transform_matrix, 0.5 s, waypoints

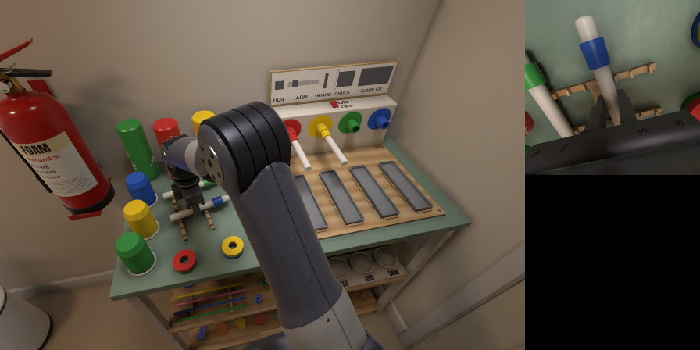R 531 233 30, 1 1 -100, -97 -25 -1, 20. Base. Head -12 44. Camera 22 137 637, 70 -15 -70, -21 -98 0
matrix: 0.250 -0.968 0.007 0.531 -0.968 -0.250 0.008 0.233 -0.006 -0.008 -1.000 0.030; gripper: 0.020
base: 0.000 0.000 0.000
head: -0.210 0.768

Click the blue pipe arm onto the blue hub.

matrix: 0.508 -0.861 0.010 0.530 -0.858 -0.506 -0.088 0.088 0.081 0.036 -0.996 0.138; gripper: 0.000
